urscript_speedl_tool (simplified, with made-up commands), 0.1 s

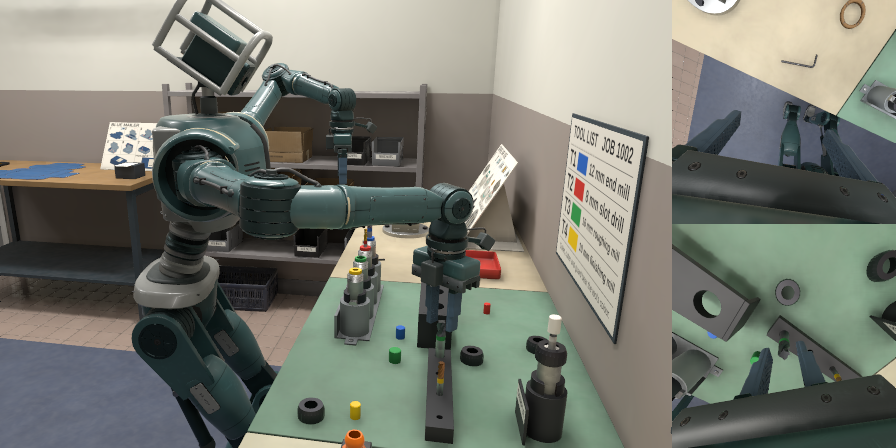R 186 417 858, 0 100 0, 64 0 -77, 33. L 17 281 1491, 0 100 0, 3 0 -100, 110. Base. Camera 512, 0 27 96, 100 0 0

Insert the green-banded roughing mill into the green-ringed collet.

right: speedl(in_tool([0.000, 0.002, 0.067, 0.00, 0.00, 0.00]), a=5)
right: rq_move(179)
left: speedl(in_tool([0.000, 0.000, 0.000, 0.00, 0.00, 0.00]), a=5)
left: rq_move(0)
set_base([0.000, 0.000, 0.00])
